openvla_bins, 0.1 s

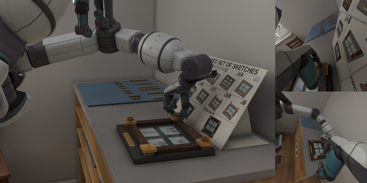R -96 -122 672, -1 97 24, 38 -22 90, 16, tips 24 32 133, 26 84 135, 8 55 93. L 150 101 1194, -2 97 25, 61 21 -77, 10, tips 24 -36 133, 27 -76 135, 9 -56 81. Base. Camera 427, 0 -97 -24

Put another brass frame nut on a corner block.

128 128 128 128 128 128 35 128 128 128 128 128 128 128 128 128 128 128 128 128 129 128 0 128 127 128 128 129 128 128 128 128 128 128 128
